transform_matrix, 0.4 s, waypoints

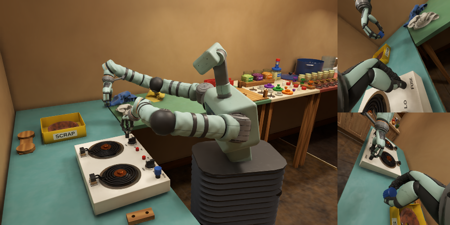R 642 -269 184, 0 0 -100, 26 97 0, 21, tips 13 22 104, 19 54 105, 6 56 105. L 537 -83 100, 9 -10 -99, -70 70 -13, 2, tips 13 -30 104, 17 -42 105, 3 -48 106. Base. Camera 479 1085 663, -12 -92 -37, -99 12 1
right matrix: -0.966 0.257 0.004 0.642 0.257 0.966 0.004 -0.269 -0.003 0.004 -1.000 0.184; gripper: 0.021; thumb: 0.013 0.022 0.104; index: 0.019 0.054 0.105; middle: 0.006 0.056 0.105
left matrix: -0.709 -0.700 0.086 0.537 -0.705 0.703 -0.096 -0.083 0.007 -0.128 -0.992 0.100; gripper: 0.002; thumb: 0.013 -0.030 0.104; index: 0.017 -0.042 0.105; middle: 0.003 -0.048 0.106
base: 0.000 0.000 0.000

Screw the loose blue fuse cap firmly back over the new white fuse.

right matrix: -0.975 0.223 0.002 0.640 0.223 0.975 0.004 -0.258 -0.001 0.005 -1.000 0.182; gripper: 0.006; thumb: 0.014 0.037 0.100; index: 0.018 0.047 0.103; middle: 0.006 0.048 0.102
left matrix: -0.708 -0.702 0.077 0.537 -0.706 0.703 -0.089 -0.082 0.008 -0.118 -0.993 0.110; gripper: 0.029; thumb: 0.013 -0.020 0.104; index: 0.017 -0.064 0.105; middle: 0.003 -0.060 0.106
base: 0.000 0.000 0.001
